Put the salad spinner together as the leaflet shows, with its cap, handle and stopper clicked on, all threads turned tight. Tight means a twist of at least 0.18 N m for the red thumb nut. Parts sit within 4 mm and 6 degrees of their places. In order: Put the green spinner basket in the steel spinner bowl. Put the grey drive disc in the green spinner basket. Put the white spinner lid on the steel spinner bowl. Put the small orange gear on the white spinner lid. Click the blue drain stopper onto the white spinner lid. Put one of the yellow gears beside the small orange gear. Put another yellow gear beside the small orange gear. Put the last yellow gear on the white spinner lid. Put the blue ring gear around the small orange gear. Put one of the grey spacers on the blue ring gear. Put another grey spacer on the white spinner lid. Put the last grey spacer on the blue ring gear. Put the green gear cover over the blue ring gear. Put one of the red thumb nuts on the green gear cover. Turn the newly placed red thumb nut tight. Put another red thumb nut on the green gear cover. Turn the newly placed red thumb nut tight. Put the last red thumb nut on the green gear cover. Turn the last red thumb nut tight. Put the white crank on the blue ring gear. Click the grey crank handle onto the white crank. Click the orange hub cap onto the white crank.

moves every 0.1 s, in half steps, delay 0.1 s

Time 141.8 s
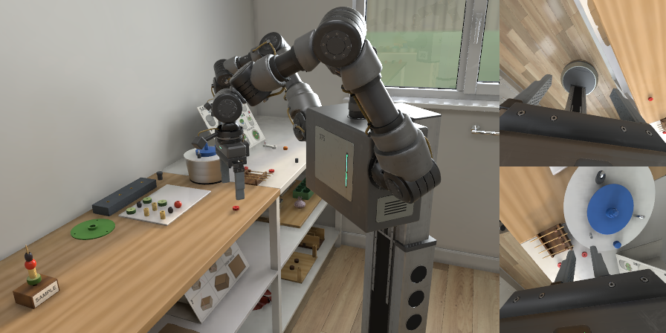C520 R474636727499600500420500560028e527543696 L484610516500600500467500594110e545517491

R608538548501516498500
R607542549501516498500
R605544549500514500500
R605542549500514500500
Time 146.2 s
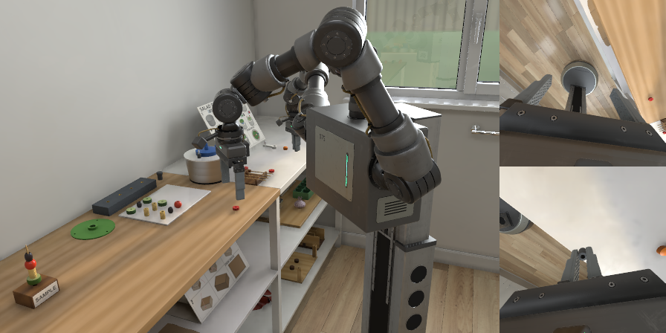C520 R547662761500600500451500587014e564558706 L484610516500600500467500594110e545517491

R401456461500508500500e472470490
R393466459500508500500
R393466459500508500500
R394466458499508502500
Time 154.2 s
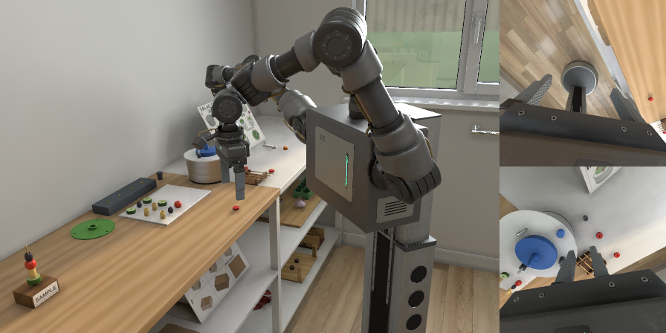C520 R469640746506600492583500555028e504564699 L484610516500600500467500594110e546517491

R505528519496542498500
R505526518496542498500
R504526515498542499500
R504526515498542499500
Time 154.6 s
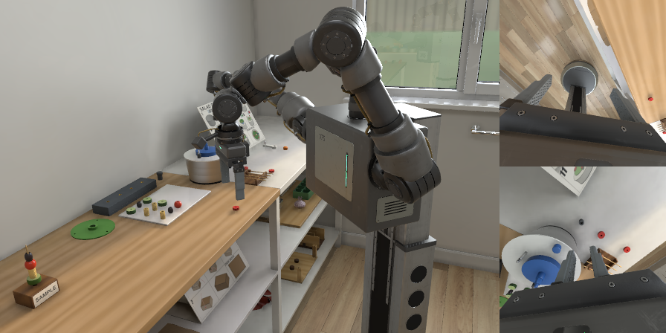C520 R470645750504599488596500529028e501571700 L484610516500600500467500594110e545517491

R505530513498542499500
R503530512496542500500
R500532509496544500500
R499532506497544501500
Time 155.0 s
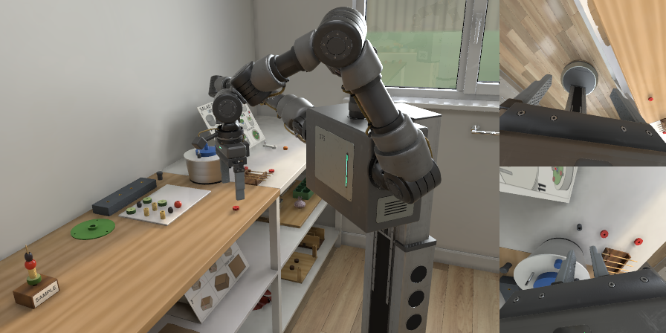C520 R471651752500599485600500501028e501578702 L484610516500600500467500594110e545517491

R501532503497542501500
R500532500497542501500
R498532499497542501500
R497532501497542501500
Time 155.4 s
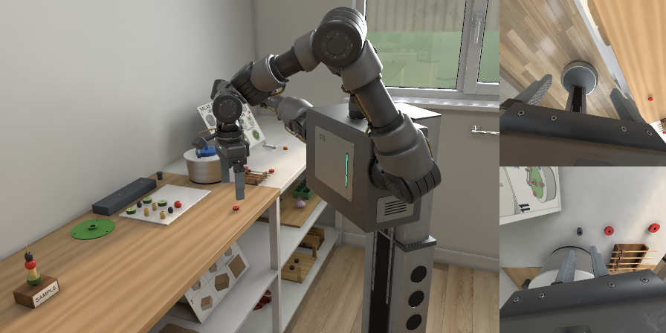C520 R470657752495599484596500472028e503584704 L484610516500600500467500594110e545517491

R497532501497542501500
R498534499497542501500
R498532499497542501500
R498530499497540503500
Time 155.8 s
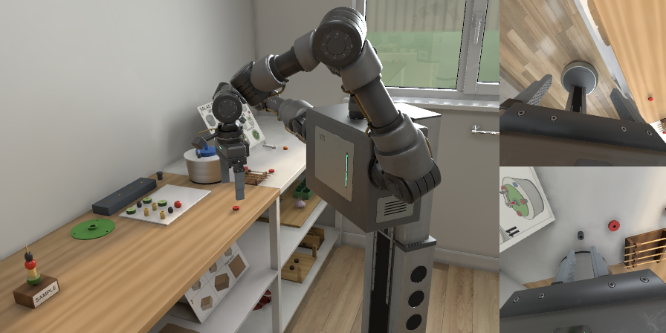C520 R470664753490598484584500446028e506589707 L484610516500600500467500594110e545517491

R498530499497538503500
R498532499497528501500
R500528500500518500500
R500518500
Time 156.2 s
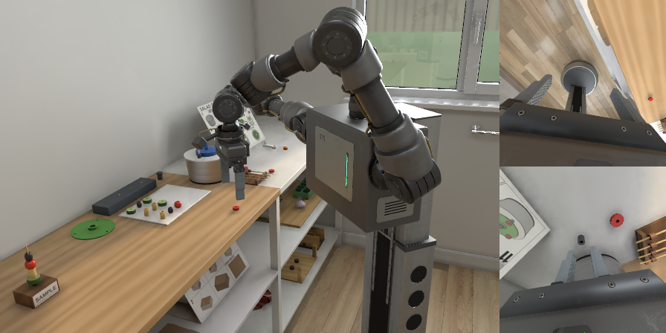C520 R470670753486598485572500430028e508594708 L484610516500600500467500594110e545517491

hold
hold
hold
hold
R498508499
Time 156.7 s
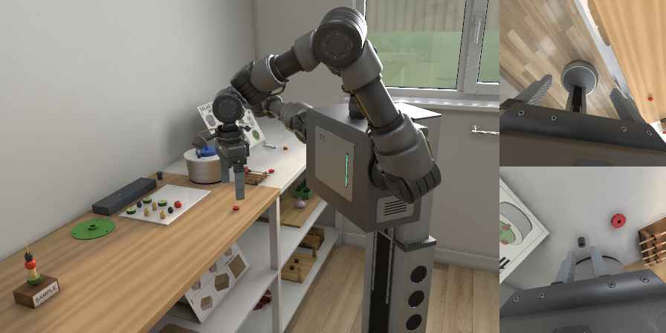C520 R470671753485598486571500430028e508595708 L484610516500600500467500594110e545517491

R498520499
R498536499
R500542500
R500540500
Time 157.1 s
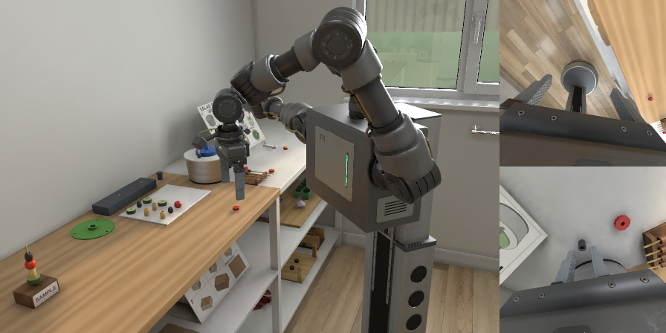C520 R469677752486598485571500430028e509598709 L484610516500600500467500594110e545517491

R500530500
R500516500
hold
R500500500
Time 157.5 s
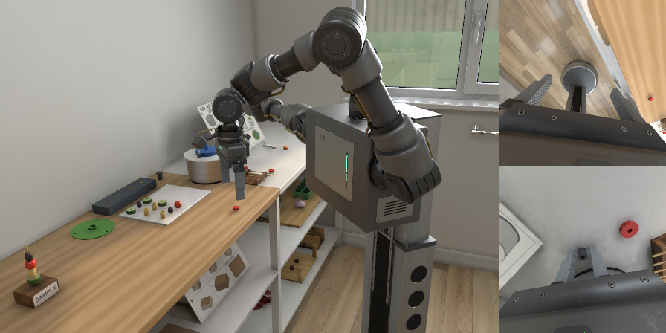C520 R469681753485598485571500430028e509601709 L484610516500600500467500594110e545517491

R500500500500500500472
hold
hold
hold
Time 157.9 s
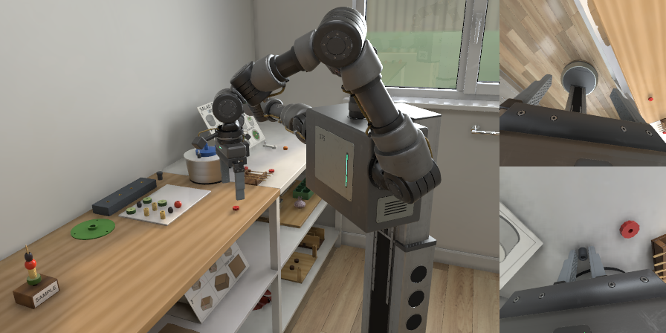C520 R469681753485598485571500430014e509600709 L484610516500600500467500594110e545517491

hold
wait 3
R501480498
R501456498
R498428499500504500500
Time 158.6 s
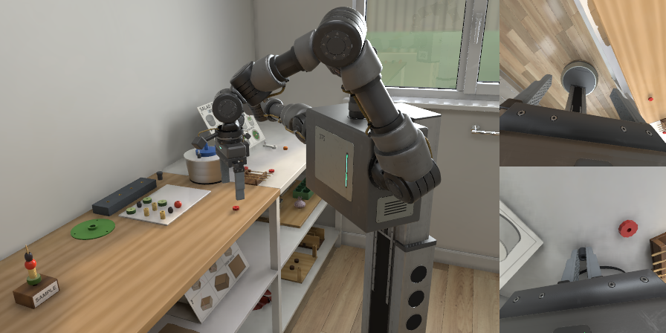C520 R469678753485598485571500430014e509599709 L484610516500600500467500594110e545517491

R498414499500508500500
R498428499500512500500e504458500
R501456498500514500500e515474505
R503478499498516499500e528478510
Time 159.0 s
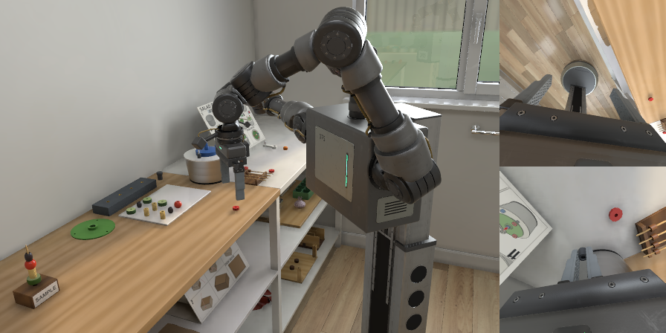C520 R469664753484598487566500425014e510592709 L484611515500600500467500594110e545517491

R502482501498516499500e526482511
R500482500500516500500e525484507
R500472500500520500500e525480507
R500458500500530500500e535472509
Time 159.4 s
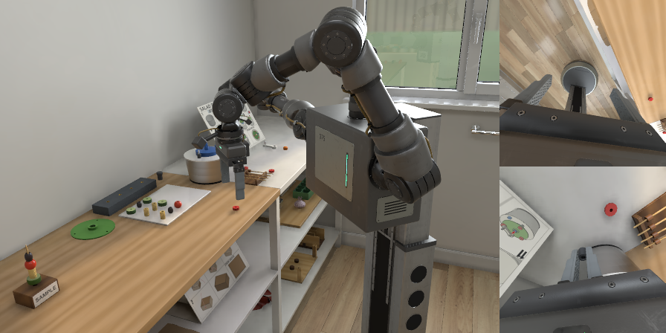C520 R469661753483598488557500418014e515588710 L484610516500600500467500594110e545517491

R500446500500538500500e538466508
R496442500500542500500e540462504
R491446496500542500500e530458500
R482448492500544500500e521456496
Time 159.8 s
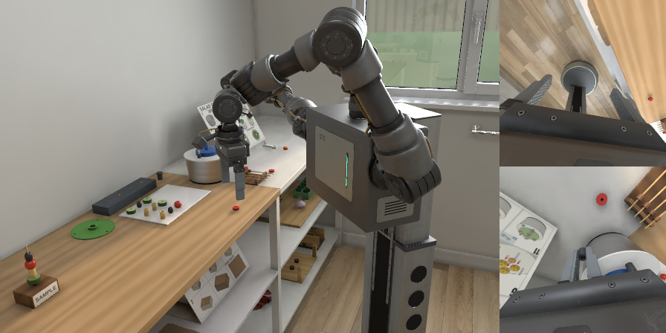C520 R468650753481598493533500405014e522581711 L484610516500600500467500594110e545517491

R474450489499544502500e511458494
R469454486500542500500e500460489
R465456485500542500500e498460486
R465460485500544500500e489460484
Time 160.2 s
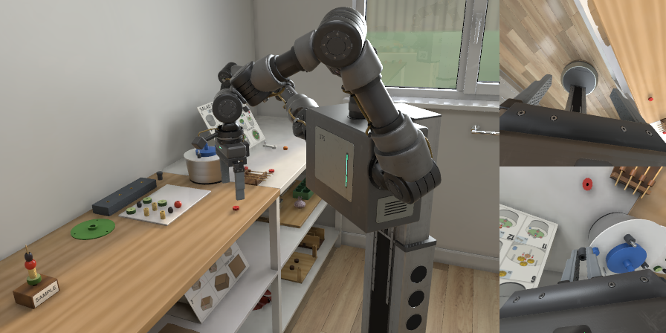C520 R463641750480598499504500400014e522572710 L484610516500600500467500594110e545517491

R465458485499544502500e488456482
R464460482499544502500e486454478
R462462481499542502500e478456475
R459470480500542500500e469468476
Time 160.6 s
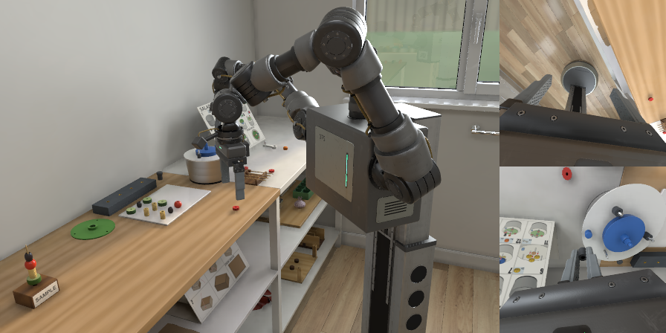C520 R456633747480598505475500403014e519564705 L484610516500600500467500594110e545517491

R455482478500544500500e465476476
R451496476500544500500e461488479
R451508476499544502500e458496481
R453512477499542502500e454506484
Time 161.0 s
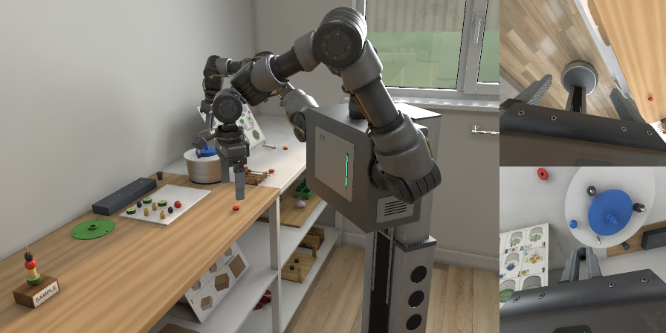C520 R447632742482598511448500414014e511561701 L484610516500600500467500594110e545517491

R455518478500542500500
R459524480500540500500
R468532484500534500500
R483540490499520502500
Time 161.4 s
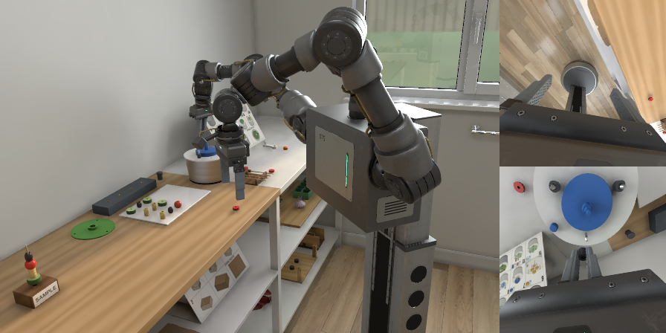C520 R439636738486598515427500431014e503563697 L484610516500600500467500594110e545517491

R493538495
R500524500
R500508500
hold
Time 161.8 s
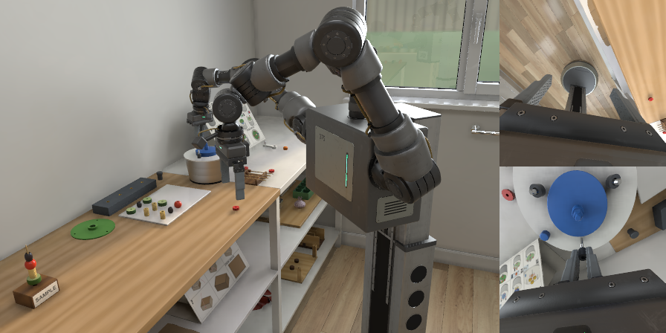C520 R438642738486598515425499434014e502566699 L484610516500600500467500594110e545517491

hold
hold
hold
hold
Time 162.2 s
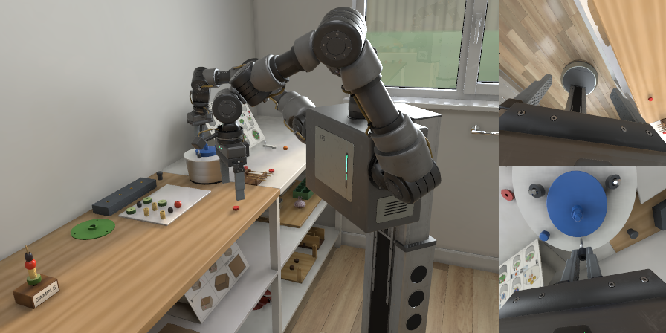C520 R438642738486598515425499434014e502566699 L484610516500600500467500594110e545517491

R502502501
R501504498
R501508498
R500510500
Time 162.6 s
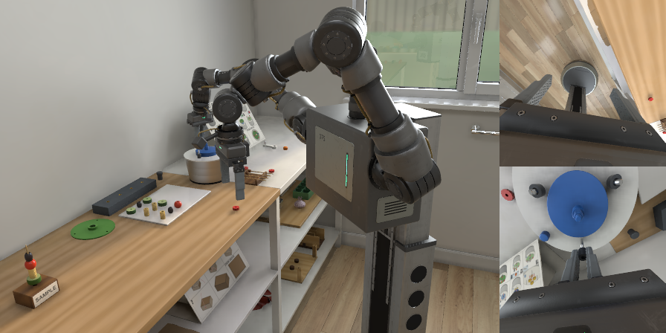C520 R438643738486598515425499434014e503567699 L484610516500600500467500594110e545517491

R502512501
R500512500
R501512498
R501512498
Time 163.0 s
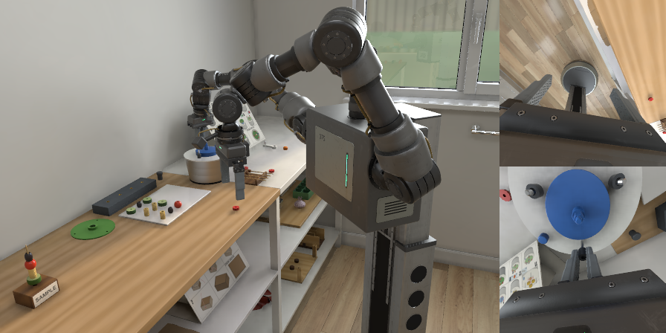C520 R438645738486598515425499434014e503568700 L484610516500600500467500594110e545517491

R500512500
R500512500
R500512500
R501512498
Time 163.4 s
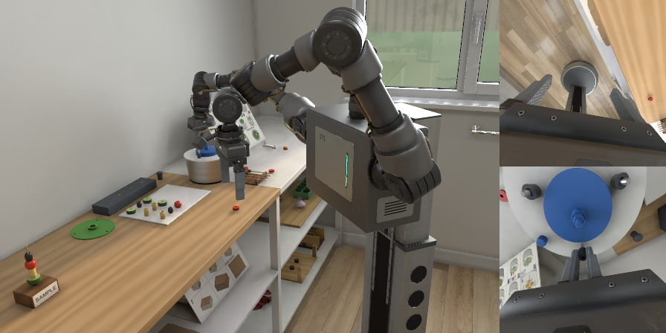C520 R438648738486598515425499434014e503570700 L484610516500600500467500594110e545517491

R501512498
R500512500
R500512500
R500512500
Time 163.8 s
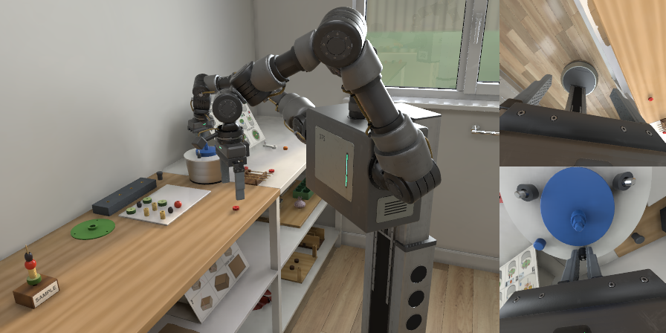C520 R438650738486598515425499434014e503571701 L484610516500600500467500594110e545517491

R501512498
R500512500
R500508500
hold
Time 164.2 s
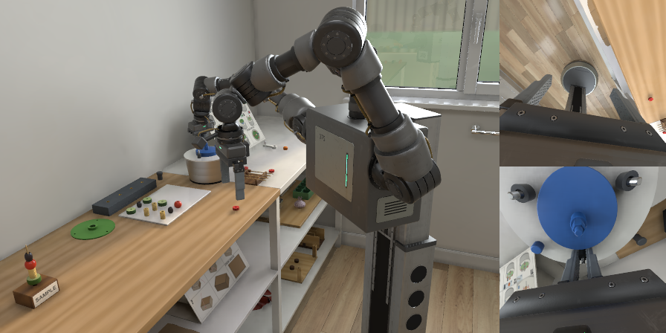C520 R438652738486598515425499434014e503572701 L484610516500600500467500594110e545517491

hold
R501500498500500500511
hold
hold
hold
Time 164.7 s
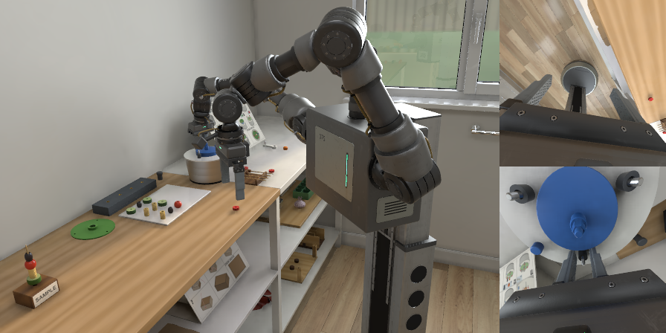C520 R438653738486598515425499434025e503573701 L484610516500600500467500594110e545517491

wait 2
R500484500
R500466500
R500436500
R503418499501498498500
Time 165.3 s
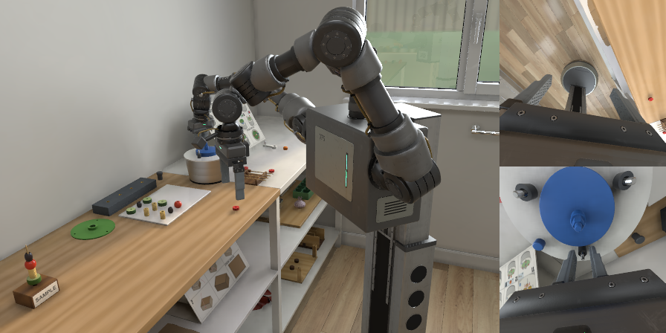C520 R438647738486598515425499434025e503569700 L484610516500600500467500594110e545517491

R506408492496490494500
R512416483491480490511
R528448462488472488500e501448474
R542484444489470486522e529456493
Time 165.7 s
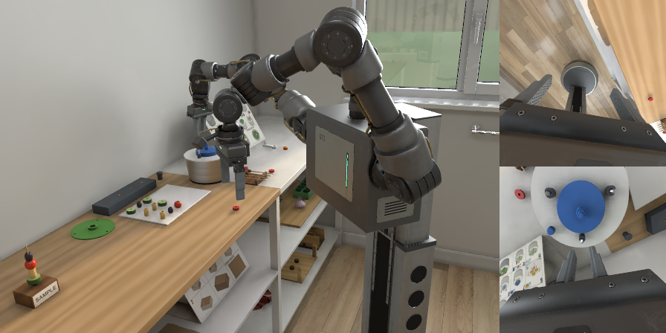C520 R440631735490599509433500426026e501559694 L484611516500600500467500594110e545517491

R552506436489470486500e540460503
R551512439489474486500e532470501
R542512451490478487500e524480500
R527510464493484490500
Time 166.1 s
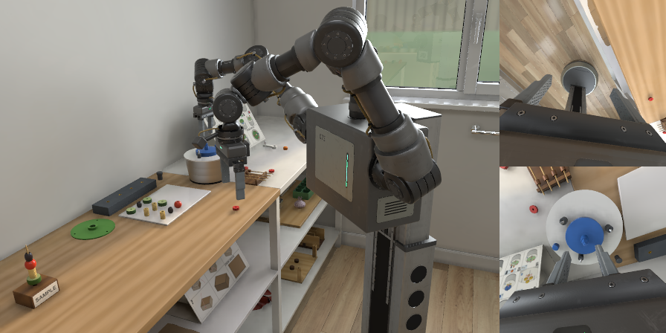C520 R450633723498600502448500415047e508553695 L484610516500600500467500594110e545517491

R513506480
hold
hold
hold
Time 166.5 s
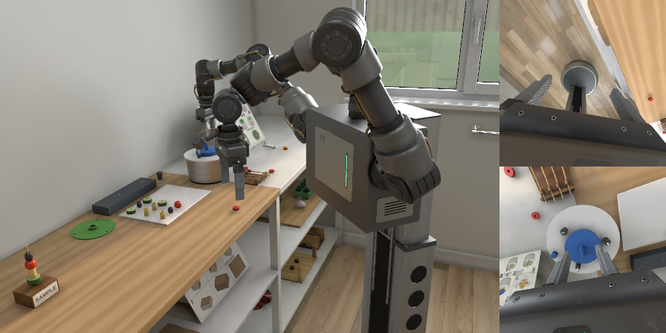C520 R451634721500600500451500413047e509553695 L484610516500600500467500594110e545517491

hold
B502500503
B507500513
B515500529
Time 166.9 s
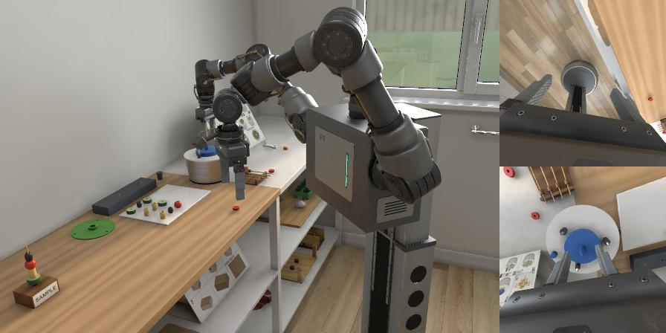C520 R449634719500600500452499412047e506553693 L484610514500600500465500594110e545517490

R493500495 L496502494 B523501544
B529501556
R491498490 B534502565
B538502571
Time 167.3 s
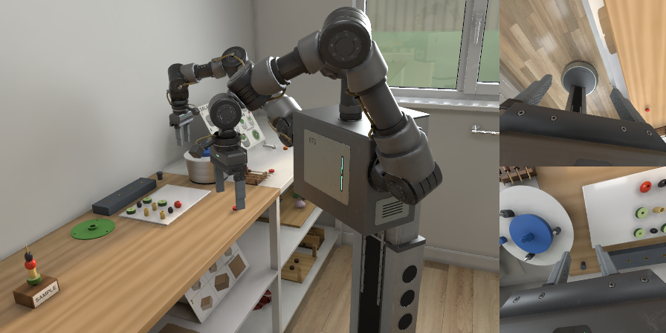C520 R416634691500600500466500406047e477553675 L482611494500600500451500587110e547517480

B540503575
R501498498 L503500497 B539503574
B537503570
B534502563
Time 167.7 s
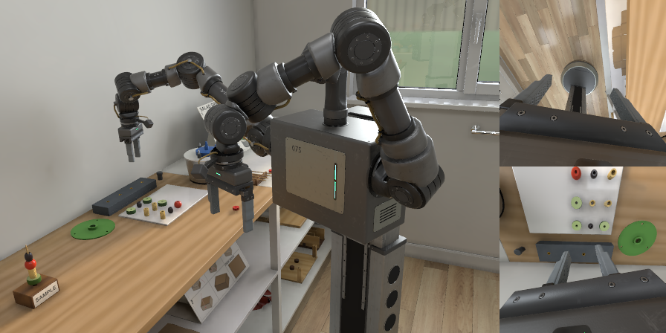C520 R378634644500600500487500401047e441553641 L486611466500600500434500575110e552517467

L504498502 B529502554
R505498504 B522501542
R506498507 L503496508 B515501528
R505498509 B508501513
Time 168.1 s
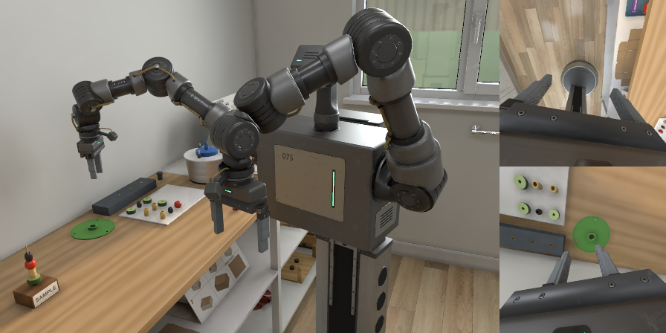C520 R361634612500600500500500400047e423553618 L491611449500600500424500565110e556517459

R504500511
hold
hold
hold
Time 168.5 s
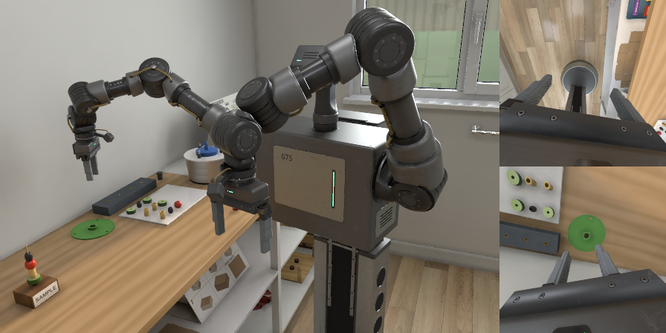C520 R360634612500600500500500400047e423553617 L491610450500600500424500565110e556517459

hold
R497514497500496500500 B500500500
R494534499500490500500
R487562499500484500500
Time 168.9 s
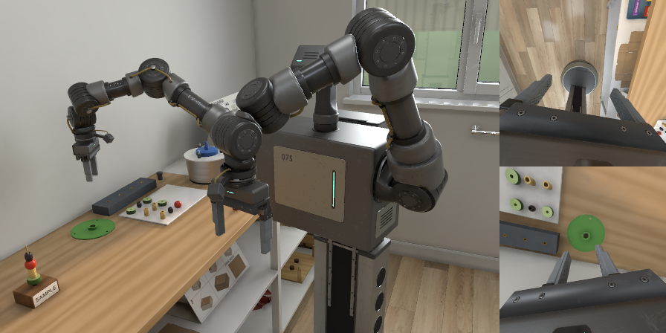C520 R360637611500600500503500400047e422554617 L491610449500600500424500565110e556517459

R482582496500478500500
R479598493500474500500
R478604490500470500500
R480600491500472500500
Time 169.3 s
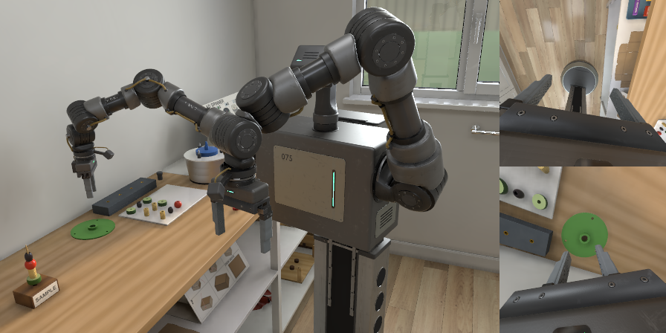C520 R356655610501600500520500402047e416564617 L491610449500600500424500565110e556517459

R481592494499474502500
R488574497501482503500
R495552498499488502500
R498526499
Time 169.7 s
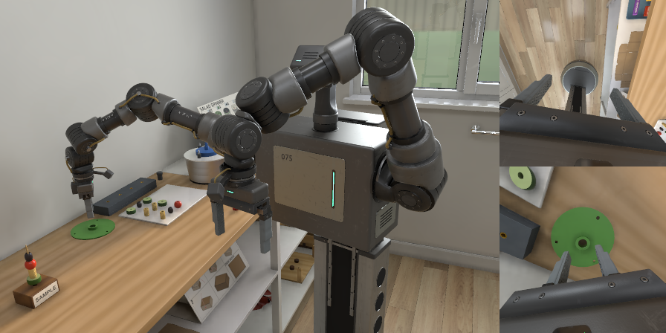C520 R353670609500600500533500406047e412573615 L491610450500600500424500565110e556517459

R501508498
hold
hold
hold
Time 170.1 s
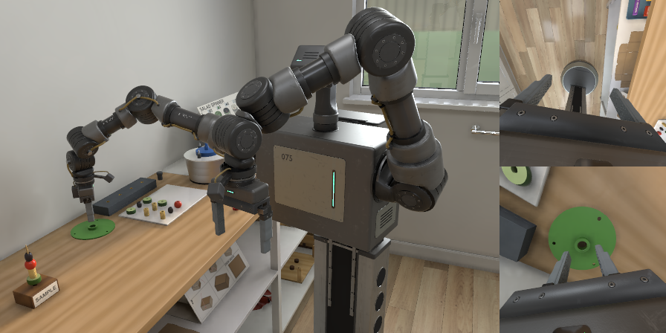C520 R353671609500600500534500406047e412574615 L491610449500600500424500565110e556517459

R500518500
R500538500
R499550502
R497548501502500501500
R500532500
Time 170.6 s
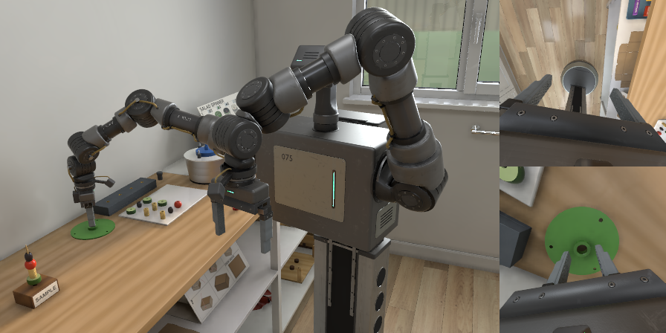C520 R353678609500600500533500406047e410579614 L491610449500600500424500565110e556517459

hold
hold
R500498500500500500460
R500498500500500500460
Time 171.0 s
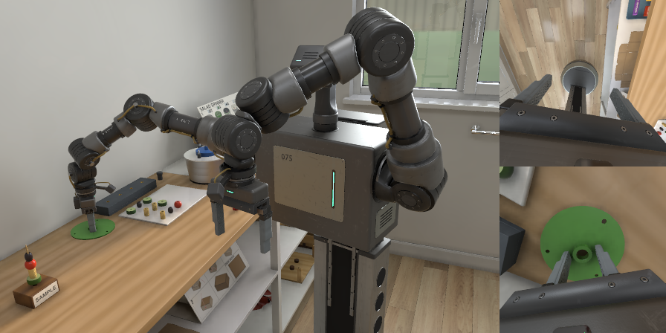C520 R353681609500600500533501406047e410580614 L491610449500600500424500565110e556517459

R500500500500500500460
R500500500500500500490
R500500500500500500490
R500500500500500500490
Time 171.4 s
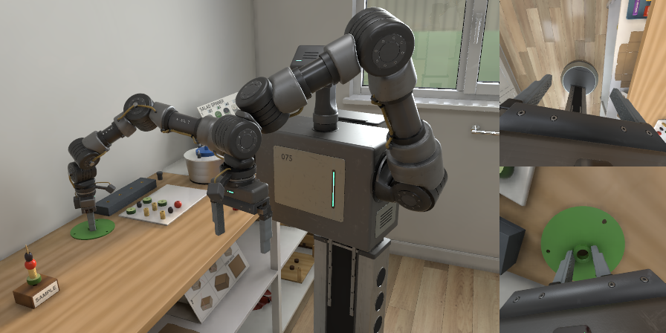C520 R353681609500600501533501406032e409580614 L491610449500600500424500565110e556517459

hold
hold
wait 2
R503482499
R503462499
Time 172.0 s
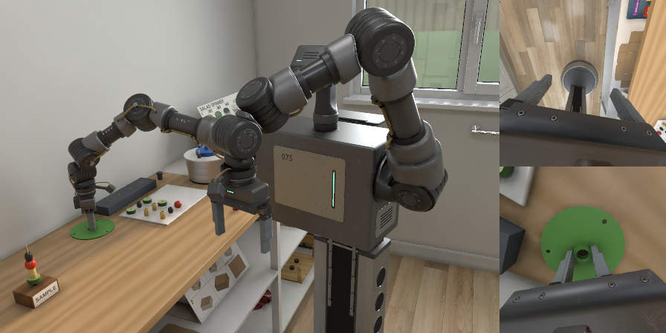C520 R353680609500600501533501406032e410580614 L491610449500600500424500565110e556517459

R501432498
R503412503500498500500e516444498
R511398516500496500500e525434507
R523398532500494500500e535434520
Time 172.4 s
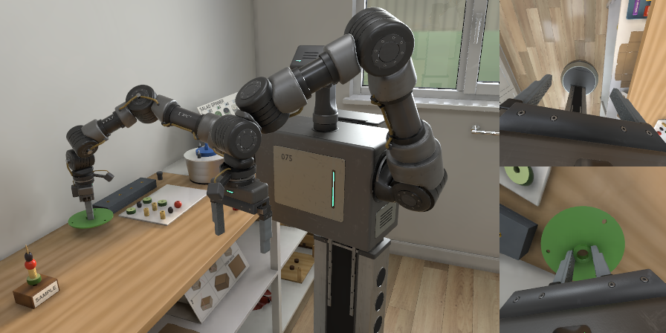C520 R354665610499600500535500406032e413570615 L491610449500600500424500565110e556517459

R536408551500492500500e545438533
R543418565501492498500
R549422572501492498500
R548422569501492498500
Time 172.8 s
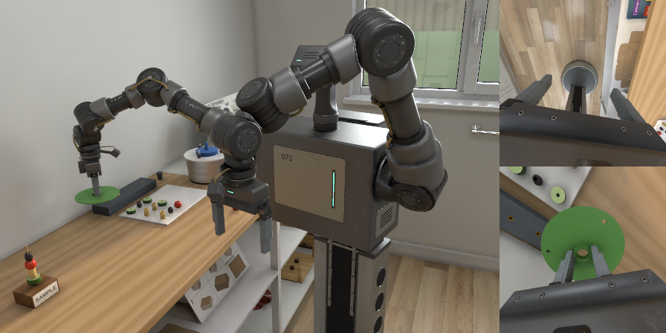C520 R361648621500600500540500408032e423558622 L491610450500600500424500565110e556517459

R547426567500492500500
R543432561500492500500
R533446549
R522460534501496498500
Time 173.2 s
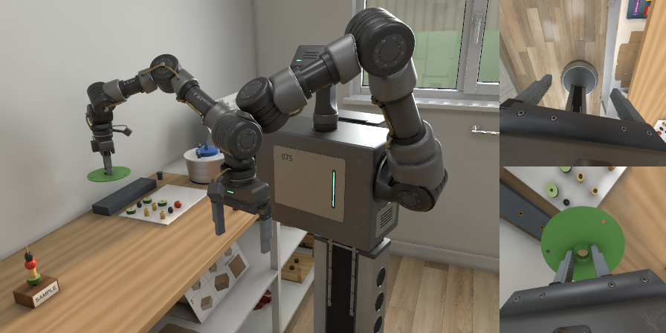C520 R369635634499600500544500410032e432550627 L491610449500600500424500565110e556517459

R512480518
R504492506
hold
hold
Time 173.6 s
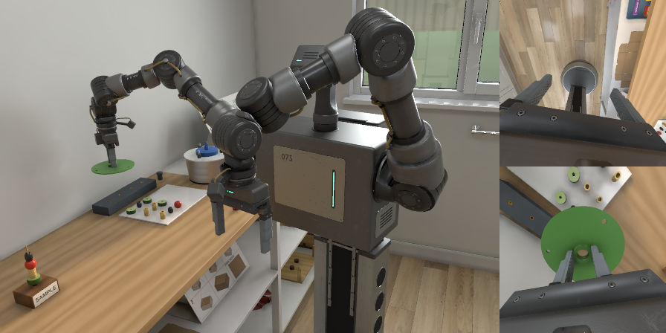C520 R371633636500600500545500411032e434548627 L491610449500600500424500565110e556517459

hold
B498500500
B493500500
B486500500
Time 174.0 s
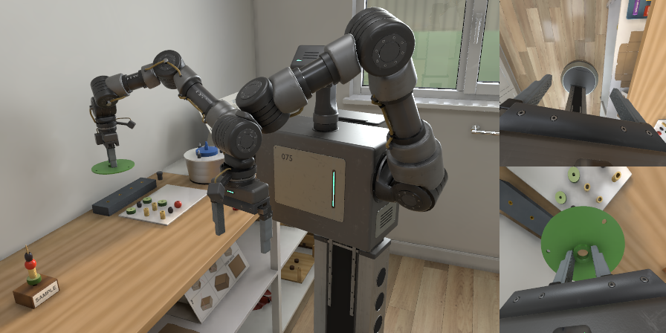C520 R371633636500600500545500411032e434548628 L491611450500600500424500565110e557517460

B477500500
B469500500
B462500501
B456500501
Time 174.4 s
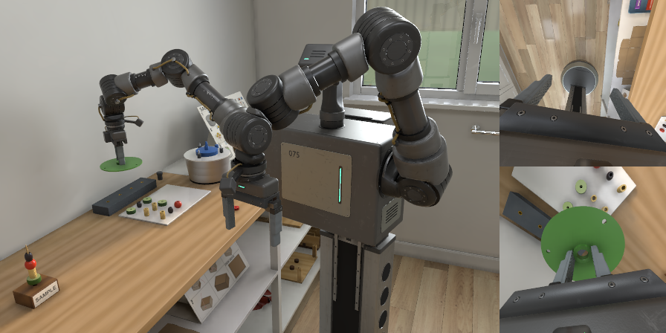C520 R379633646500600500545500411032e442548637 L499611459500600500424500565110e565517469

B449500501
B443500500
B438500500
B434500499
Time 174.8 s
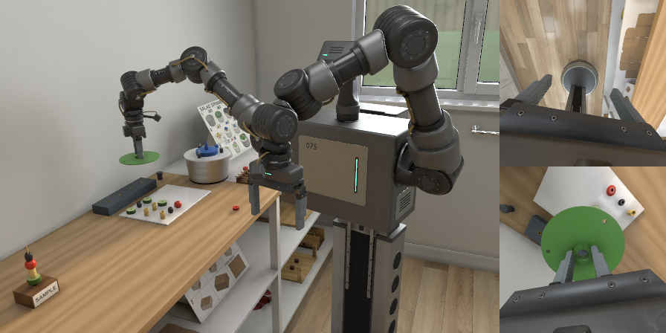C520 R394633663500600500545500411032e457548655 L514611477500600500424500565110e580517486

B431500499
B429500499
B427500499
B426500499
